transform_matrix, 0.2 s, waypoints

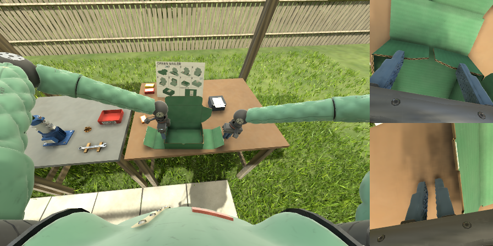R 623 -283 22, 0 19 -98, 1 98 19, 13. L 623 131 82, 1 0 -100, 100 0 1, 79. Base. Head 0 50. Camera 137 -2 757, 64 0 -77, 0 -100 0
right matrix: -1.000 0.008 -0.001 0.623 0.008 0.982 0.190 -0.283 0.003 0.190 -0.982 0.022; gripper: 0.013
left matrix: 0.004 1.000 0.012 0.623 1.000 -0.004 0.000 0.131 0.000 0.012 -1.000 0.082; gripper: 0.079
base: 0.000 0.000 0.000
head: 0.000 0.871

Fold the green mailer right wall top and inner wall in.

right matrix: -1.000 0.007 0.003 0.622 0.008 0.988 0.154 -0.258 -0.001 0.154 -0.988 0.022; gripper: 0.018
left matrix: 0.006 1.000 -0.002 0.623 1.000 -0.006 0.000 0.131 0.000 -0.002 -1.000 0.070; gripper: 0.081
base: 0.000 0.000 0.001
head: 0.001 0.870
